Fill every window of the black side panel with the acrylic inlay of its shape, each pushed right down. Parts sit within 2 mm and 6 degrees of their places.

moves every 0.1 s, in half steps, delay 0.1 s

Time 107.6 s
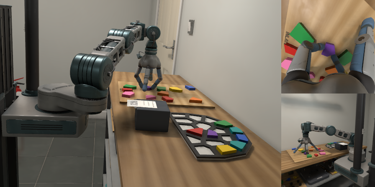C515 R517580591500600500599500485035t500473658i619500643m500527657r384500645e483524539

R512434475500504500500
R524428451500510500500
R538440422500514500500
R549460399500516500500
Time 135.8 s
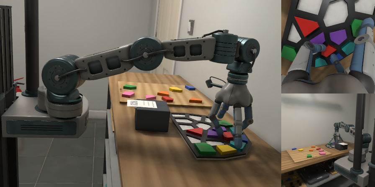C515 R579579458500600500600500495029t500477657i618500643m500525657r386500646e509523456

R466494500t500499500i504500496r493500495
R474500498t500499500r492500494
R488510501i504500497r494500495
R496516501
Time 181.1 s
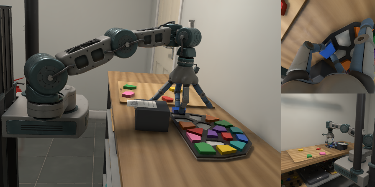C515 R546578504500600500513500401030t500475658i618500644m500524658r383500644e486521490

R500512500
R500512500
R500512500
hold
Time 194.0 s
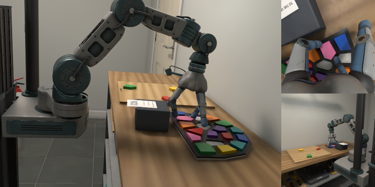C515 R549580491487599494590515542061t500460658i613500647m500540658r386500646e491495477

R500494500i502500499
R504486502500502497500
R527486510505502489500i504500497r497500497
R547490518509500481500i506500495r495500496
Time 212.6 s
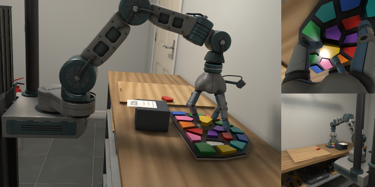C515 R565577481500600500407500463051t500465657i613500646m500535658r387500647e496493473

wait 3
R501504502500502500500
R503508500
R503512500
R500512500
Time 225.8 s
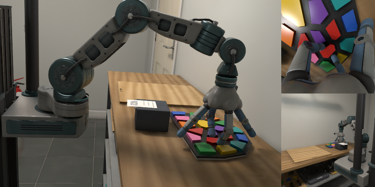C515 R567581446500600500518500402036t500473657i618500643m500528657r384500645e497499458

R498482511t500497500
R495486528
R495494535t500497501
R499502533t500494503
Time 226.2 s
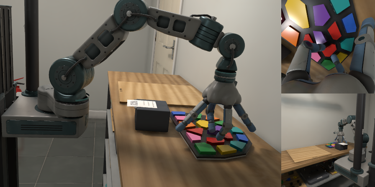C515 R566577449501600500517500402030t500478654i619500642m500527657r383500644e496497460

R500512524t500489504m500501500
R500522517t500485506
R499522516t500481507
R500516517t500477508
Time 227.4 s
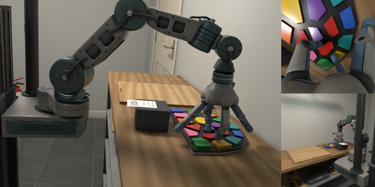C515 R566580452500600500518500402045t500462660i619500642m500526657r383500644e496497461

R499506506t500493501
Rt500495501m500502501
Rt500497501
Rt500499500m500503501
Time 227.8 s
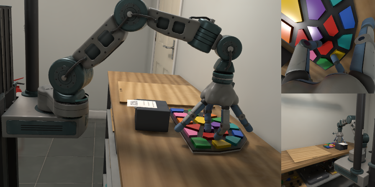C515 R566580452500600500518500402046t500461661i619500642m500526657r383500644e496497461

Rt500502500m500504502
Rt500504499
R500504503t500505499
R498500504t500507498m500504502
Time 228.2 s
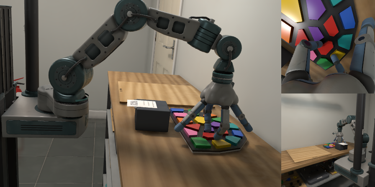C515 R566580453500600500518500402044t500464660i619500642m500527657r383500644e496497461

R499494506t500506498
R500488507
R499482506t500503499i501500499m500499500r498500498
R498480504i503500497m500498499r496500496
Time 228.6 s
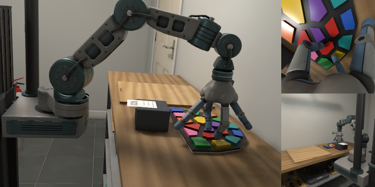C515 R566578454500600500518500402041t500470658i619500642m500530659r383500644e495497461

R498482501i504500497
Ri503500497r495500496
R500498500i502500498
hold
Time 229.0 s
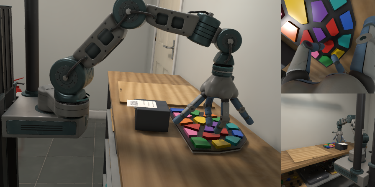C515 R565575454500600500518500402037t500472658i623500639m500528658r377500639e495496462

Ri501500499r498500498
R502500503500502500500r499500499
R504500517500504500500
R508502529500508500500
R510508535500508500500
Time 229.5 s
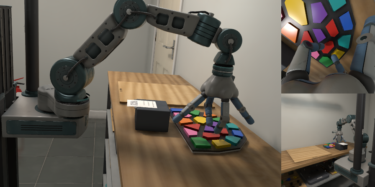C515 R566575456500600500516500401037t500472658i624500639m500528658r376500638e496496463

R509512530500508500500
R505514521
R503516510500502500500
R501518504
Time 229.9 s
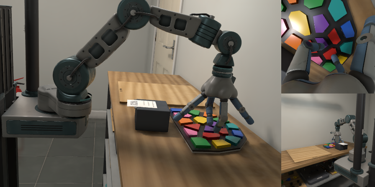C515 R567577462500600500511500401037t500472658i624500638m500528658r376500638e497496465

R501518502
R500510500
hold
hold
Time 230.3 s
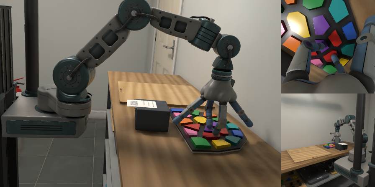C515 R568579462500600500511500401037t500472658i624500638m500528657r376500638e498497465

R500478500t500491500m500509500
R498448501500496500500t500480500m500520500
R495416511500492500500t500484500m500516500
R491398521500488500500t500492500m500509500e483482510
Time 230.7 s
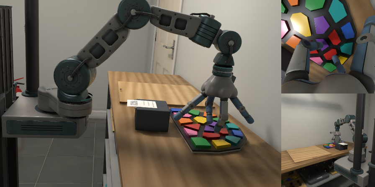C515 R568574462500600500512500401055t500463658i624500638m500536658r376500638e496495466

R487392536500484500500t500499500e483482514
R480392551500482500500t500501500e482480523
R472402571498480501500
R465418586500478503500
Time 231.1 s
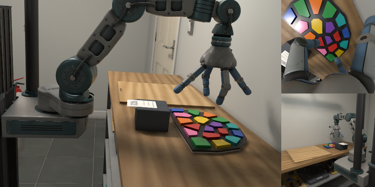C515 R564549472501600500525500403071t500455658i624500638m500545658r376500638e491490471

R460442599500476503500
R457466612501476502500
R454484616500478500500
R455494613500480500500
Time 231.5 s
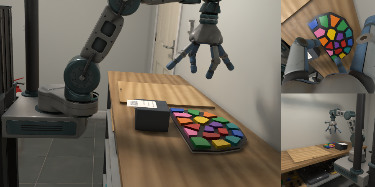C515 R555538494500600500541500409070t500455658i624500638m500545658r376500638e485485479

R460498602500484500500
R464500591501488502500
R470500575500492503500
R476500559500494500500
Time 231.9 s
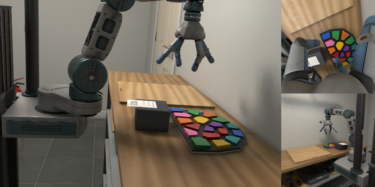C515 R546538515500600500551500414070t500455658i624500638m500545658r376500638e482484485

R487498534500496500500
hold
hold
hold
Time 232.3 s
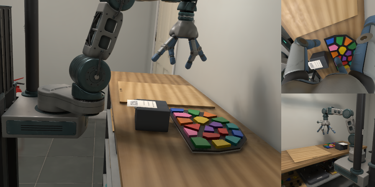C515 R544538521500600500553500415070t500455658i624500638m500545658r376500638e481484487

hold
hold
hold
R500500500
hold
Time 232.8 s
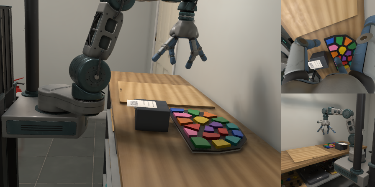C515 R544538521500600500553500415070t500455658i624500638m500545658r376500638e481484487

hold
hold
hold
hold
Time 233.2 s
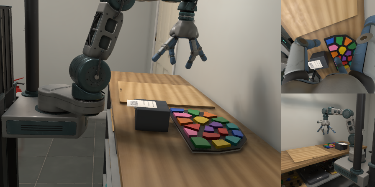C515 R544538521500600500553500415070t500455658i624500638m500545658r376500638e481484487

hold
hold
hold
hold
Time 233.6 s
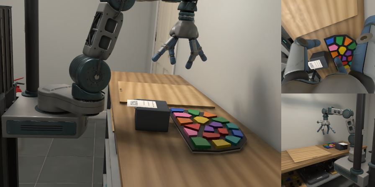C515 R544538521500600500553500415070t500455658i624500638m500545658r376500638e481484487

done
